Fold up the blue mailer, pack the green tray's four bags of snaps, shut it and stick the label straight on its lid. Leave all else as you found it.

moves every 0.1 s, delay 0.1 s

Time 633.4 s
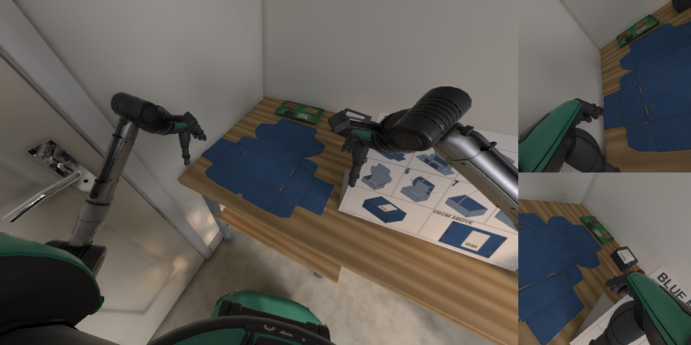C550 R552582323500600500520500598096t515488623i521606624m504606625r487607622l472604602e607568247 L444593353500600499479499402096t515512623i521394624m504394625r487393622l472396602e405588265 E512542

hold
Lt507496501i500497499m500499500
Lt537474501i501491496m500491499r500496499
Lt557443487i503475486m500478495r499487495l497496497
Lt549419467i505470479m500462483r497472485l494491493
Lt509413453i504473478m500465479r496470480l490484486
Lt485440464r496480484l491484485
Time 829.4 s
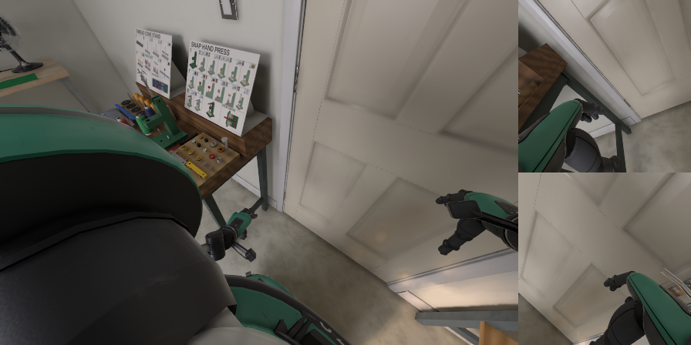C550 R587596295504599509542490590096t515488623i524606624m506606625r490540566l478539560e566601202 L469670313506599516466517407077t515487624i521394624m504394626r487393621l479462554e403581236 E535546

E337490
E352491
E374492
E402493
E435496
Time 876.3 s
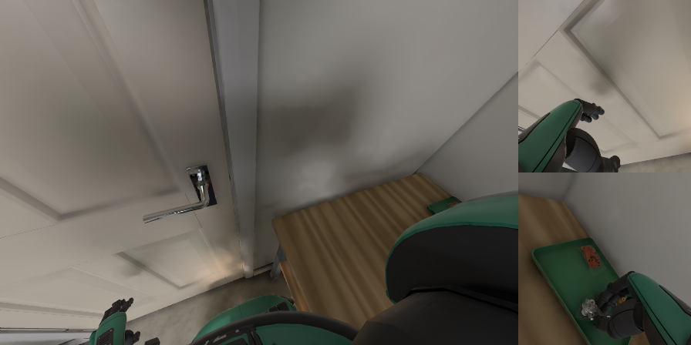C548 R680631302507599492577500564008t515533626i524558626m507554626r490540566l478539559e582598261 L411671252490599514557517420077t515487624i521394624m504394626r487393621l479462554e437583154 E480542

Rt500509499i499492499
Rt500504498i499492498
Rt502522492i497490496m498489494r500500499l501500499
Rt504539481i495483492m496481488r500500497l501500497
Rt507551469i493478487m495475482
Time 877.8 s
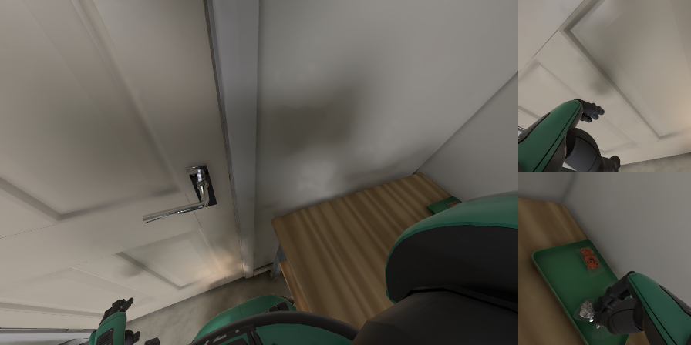C548 R679628302507599492577500564000t517536626i524550625m506547625r490540558l479540552e582597261 L411671252490599514557517420077t515487624i521394624m504394626r487393621l479462554e437583154 E480542

R499473500l500501499
R495468503r500501499
R488468509501501500500r500502499
R479472518502502501500
R470476526503502501500
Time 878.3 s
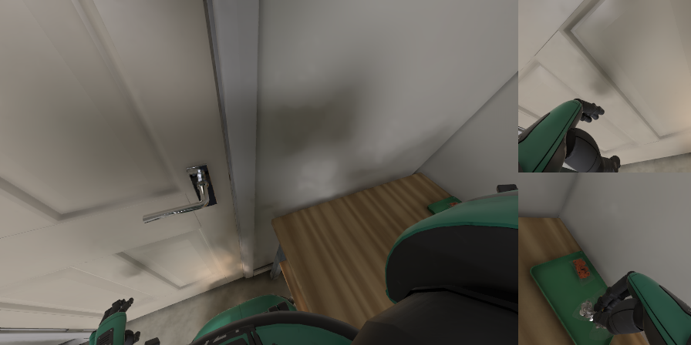C548 R677615304507599493578499563000t518536626i524550625m506546625r490542556l478542551e583596263 L411671252490598514557517420077t515487624i521394624m504394626r487393621l479462554e437583154 E480542

R466479531504502500500
R464481532504502500500
R464481532504502500500e480502517
R464481532504502500500
R464481532504502501500
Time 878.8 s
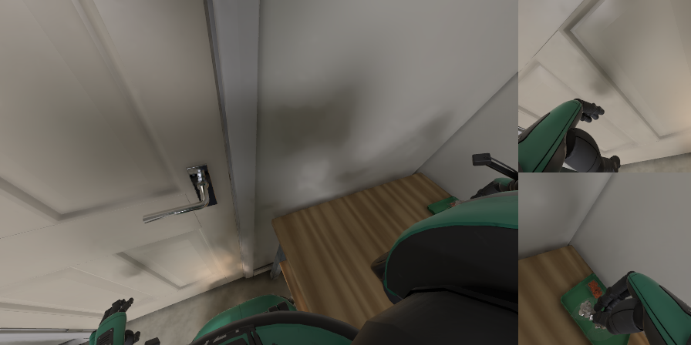C548 R660604319508600499580494560000t518536626i524550625m506545624r490543556l478542551e574598269 L411671252490599514557517420077t515487624i521394624m504394626r487393621l479462554e437583154 E480542

R465481532504502501500
R472485525503502500500
R486492513
hold
R501500499
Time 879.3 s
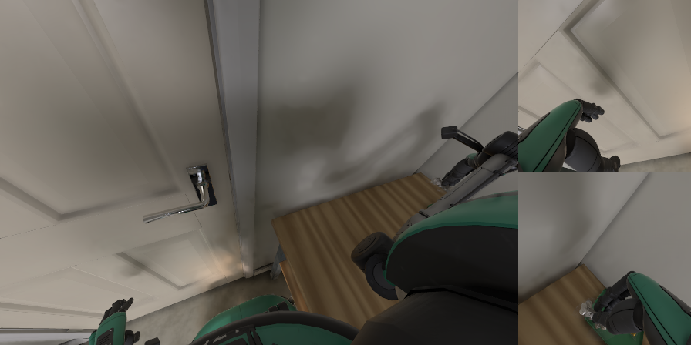C548 R645595333508600505582491557000t519536626i524550626m506545624r490543556l478542551e567598275 L411671252490599514557517420077t515487624i521394624m504394626r487393621l479462554e437583154 E480542

hold
hold
hold
hold
hold
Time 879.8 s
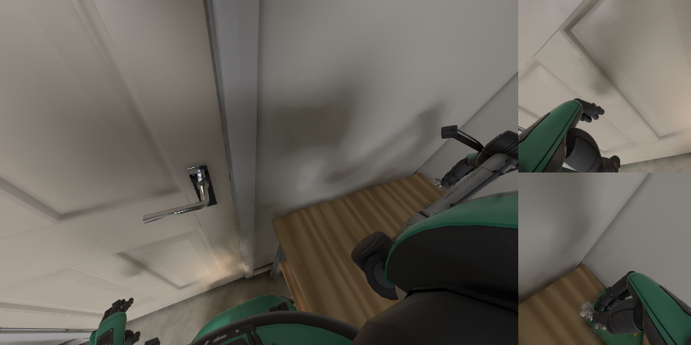C548 R645595333508600505582491557000t519536626i524551626m506544624r490543556l478542551e567598275 L411671252490599514557517420077t515487624i521394624m504394626r487393621l479462554e437583154 E480542

hold
Rt503552468i492476487
Rm497485488
hold
Rm498487490
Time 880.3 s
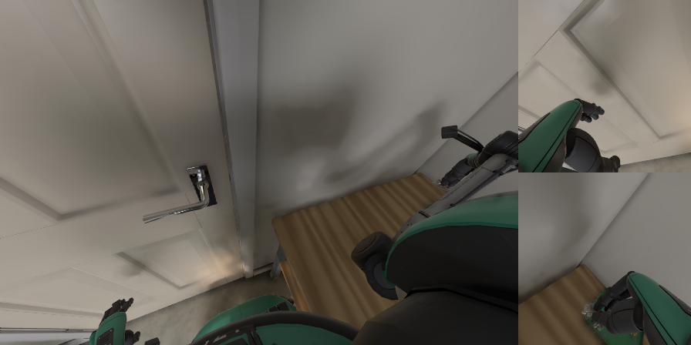C548 R645596333508600505582491557000t520536626i524551626m505539621r490543556l478542551e567598275 L411671252490599514557517420077t515487624i521394624m504394626r487393621l479462554e437583154 E480542

hold
hold
B499501500
B497505500
B494510500
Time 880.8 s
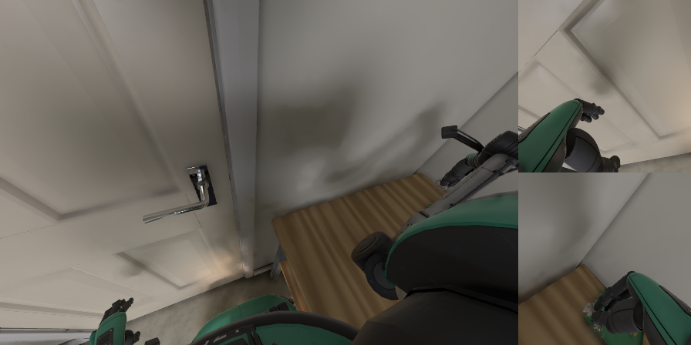C548 R645596333508600505582491557000t521536626i524551626m505538621r490543556l478542551e567598275 L411671252490599514557517420077t515487624i521394624m504394626r487393621l479462554e437583154 E480542

Rm498489491 B492515500
B489520500
B486525499
B483529499
B481532499
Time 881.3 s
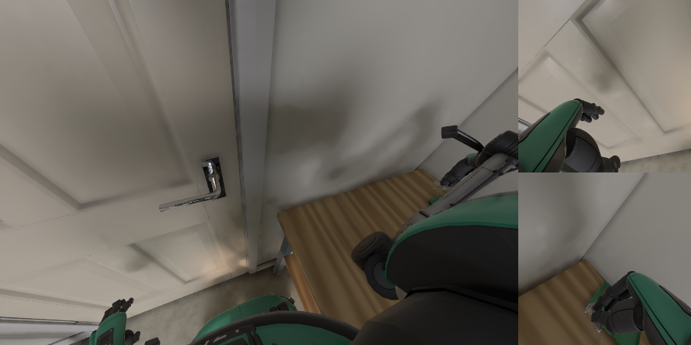C548 R645596332507600505582491557000t521536626i524551626m505537620r490543556l478542551e566598274 L411671252490599514557517420077t515487624i521394624m504394626r487393621l479462554e435583152 E480542

B479536500
B478539500
B476542499
B475545499
B473547499
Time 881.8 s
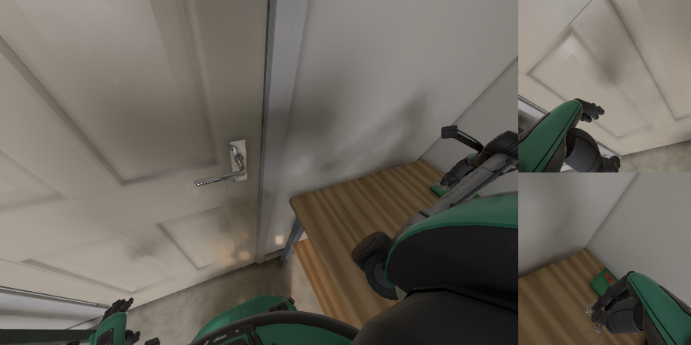C548 R645596333508600505582491557000t521537626i525552626m505537620r490543556l478542551e567598275 L411671252490599514557517420077t515487624i521394624m504394626r487393621l479462554e437583154 E480542

B472548499
B472549499
B472550500
B472549500
B472548499
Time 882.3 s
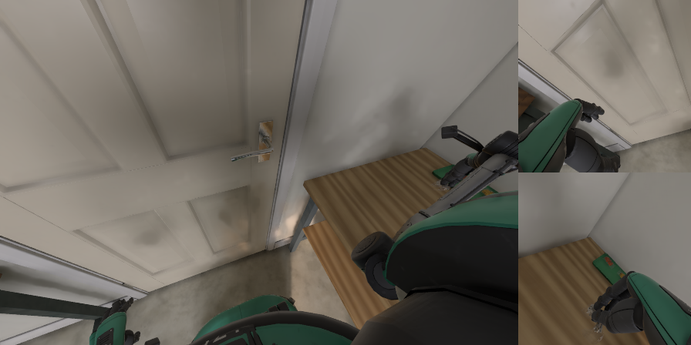C548 R645596333508600505582491557000t521537626i525552626m505537620r490543556l478542551e567598275 L411671252490598514557517420077t515487624i521394624m504394626r487393621l479462554e436583154 E480542

B473547499
B474546499
B475544499
B476541499
B478538500
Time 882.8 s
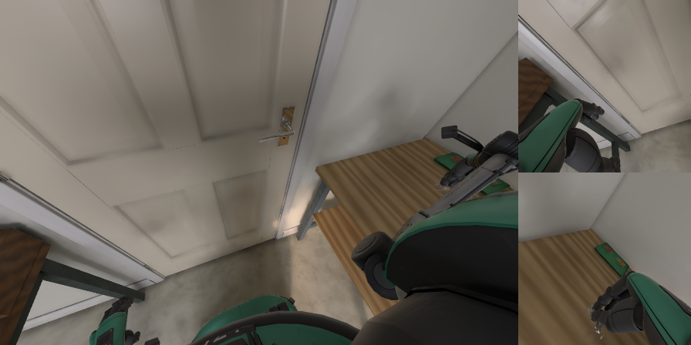C548 R645596333508600505582491557000t521538626i525553626m505537620r490543556l478542551e565598274 L411671252490598514557517420077t515487624i521394624m504394626r487393621l479462554e435583152 E480542

B481534500
B483530499
B485526499
B487522500
B490518500
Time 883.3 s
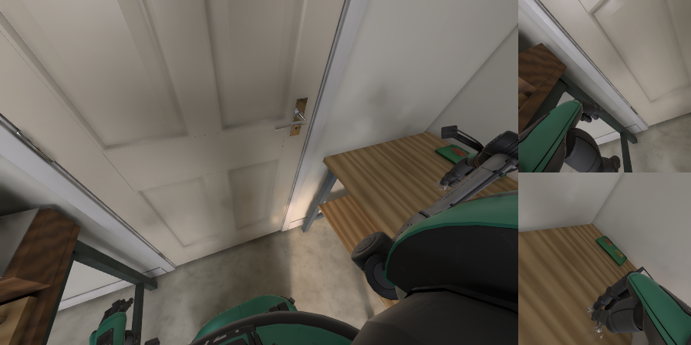C548 R645595333508600505582491557000t522538626i525553626m505537620r490543556l478542551e567598275 L411671252490599514557517420077t515487624i521394624m504394626r487393621l479462554e437583154 E480542

B493513500
B496508500
hold
hold
Rt501549469
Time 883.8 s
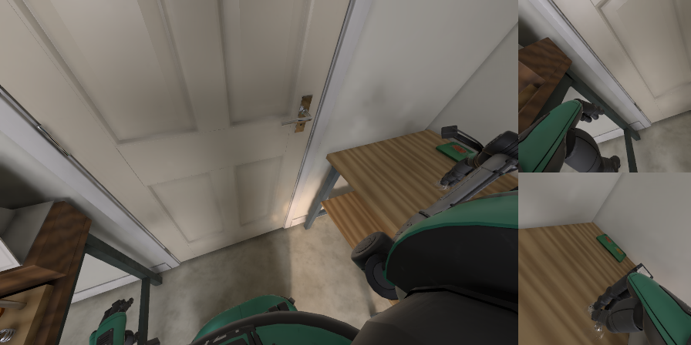C548 R645595333508600505582491557000t522538626i525553627m505537620r490543556l478542551e567598276 L411671252490598514557517420077t515487624i521394624m504394626r487393621l479462554e437583154 E480542

hold
hold
hold
hold
hold
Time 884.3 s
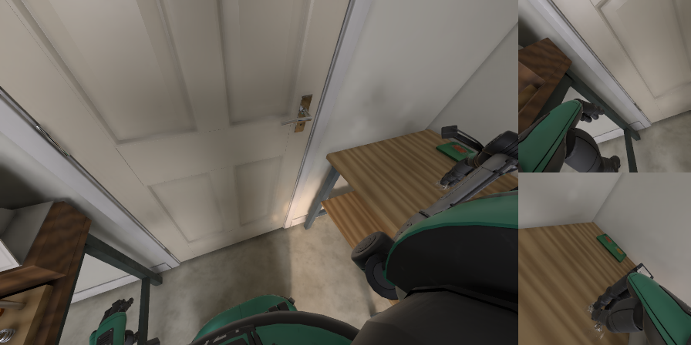C548 R645595333508600505582491557000t522539626i525554627m505537620r490543556l478542551e567598275 L411671252490599514557517420077t515487624i521394624m504394626r487393621l479462554e437583154 E480542

hold
hold
hold
hold
hold
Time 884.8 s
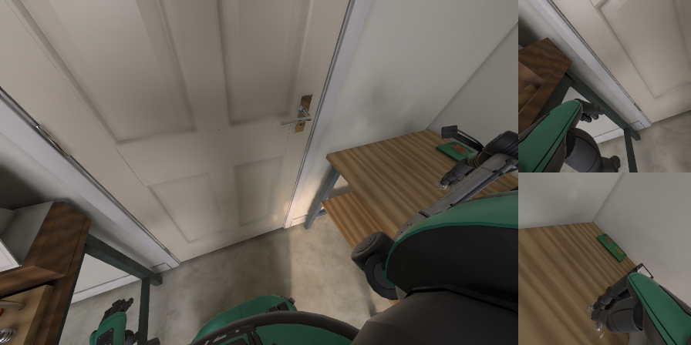C548 R645596333508600505582491557000t522539626i525553627m505537620r490543556l478542551e567598275 L411671252490599514557517420077t515487624i521394624m504394626r487393621l479462554e437583154 E480542

hold
hold
hold
hold
hold
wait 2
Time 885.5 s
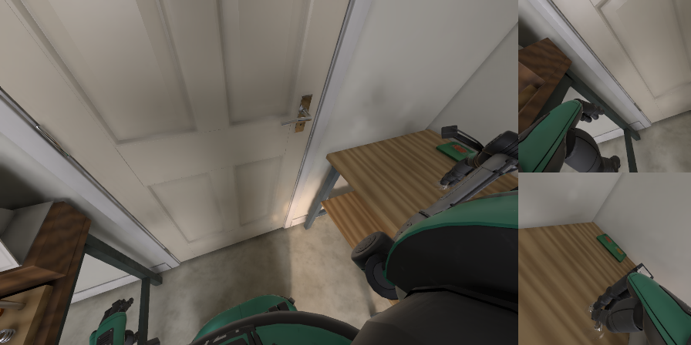C548 R645596333508600505582491557000t522539626i525553627m505537620r490543556l478542551e567598275 L411671252490599514557517420077t515487624i521394624m504394626r487393621l479462554e437583154 E480542

R491505479
R482510458500499499500
R480512446501499499500
R484510444t501540473
R493510444t505527480i492478488m500497498
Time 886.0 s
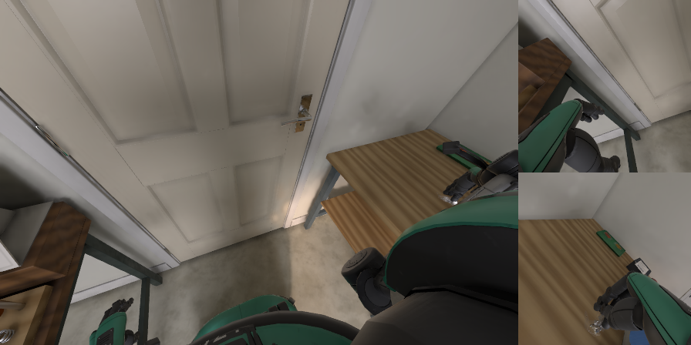C548 R640599319509599506581490557000t516557619i525549625m504531615r490543556l478542551e559603266 L411671252490599514557517420077t515487624i521394624m504394626r487393621l479462554e437583154 E480542

R503509444
R513507445
R519506446500501500500t500490505i499499500m502517509
R523506447500502500500t500491504r500499503l501499503
R523509450t499489504i499499499m502516508r500498505l501498504
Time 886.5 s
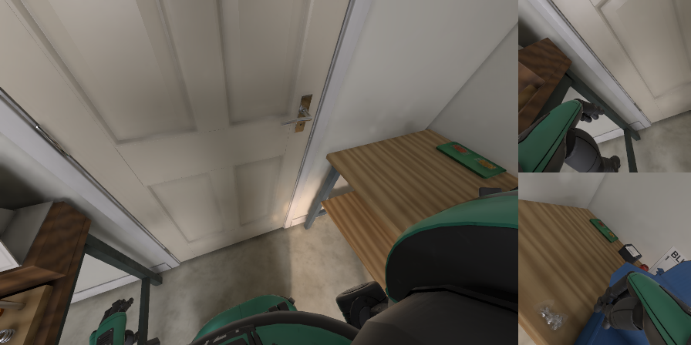C548 R642603291508599506581489557000t516557619i525550625m504533616r490543556l478542551e555606252 L411671252490599514557517420077t515487624i521394624m504394626r487393621l479462554e437583154 E480542

R520520462t499493503i498495498r500498505l501499504
R516530475t501499500i497492497m500510504r500501499l500501499
R511536487t501500501m500509504r500501497l500501498e490501500
R508535494t501494503i498495499m500511505e488500515
R504530499t501491504i499497500m500512506r500501497l500501498e488500523
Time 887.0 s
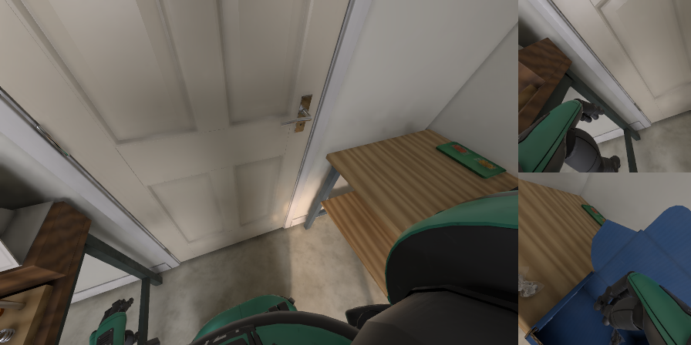C548 R652615273508599506582490556000t516556620i525552626m505538617r490542559l479541553e555607246 L411671252490598514557517420077t515487624i521394624m504394626r487393621l479462554e437583154 E480542

R501525501t500489504i500498500m500511505r500501499l500501499e490499523
R500522501t500489503i500498499r500500502l500499502e491498522
R500520501r500498505l501498504e493497520
R500513501t499491502m499507504e496498512
hold
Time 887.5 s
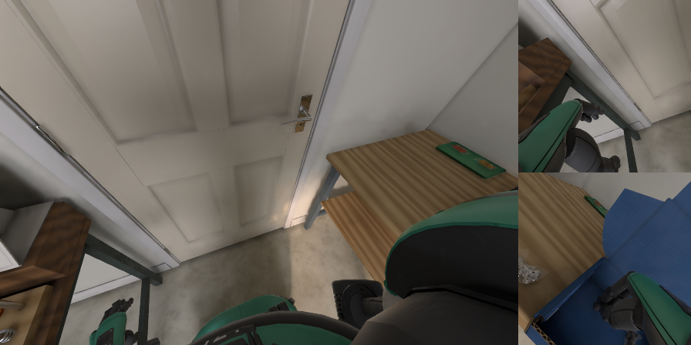C548 R653628273508599506582490556000t516554621i526551626m505543619r490542559l478540554e551606257 L411671252490599514557517420077t515487624i521394624m504394626r487393621l479462554e437583154 E480542

Ri500499500
Rr500501499
R500497500i501500500m499508504
R500484500t498484504i501506501m499514505r500500501
R499470500t498470504i502518503m498526506r500499503l500500502
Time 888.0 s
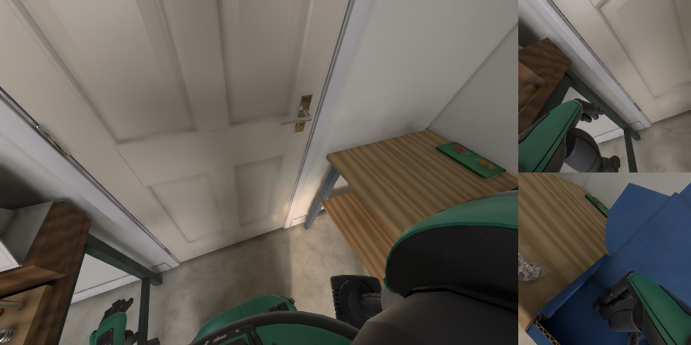C548 R653629273508599506582490556000t516553620i527551626m505544620r490541561l479540556e551606258 L411671252490599514557517420077t515487624i521394624m504394626r487393621l479462554e437583154 E480542

R496462502t498464503i503530503m498528503r500499505l500499503
R493460505t499472501i499522501m500524501r500499503
R487461513t500486500i498513499m502514500r500500502l500500502e506497511
R482466523499501502500i497506499m502506500
R478480534498501504500i498501498m502501500
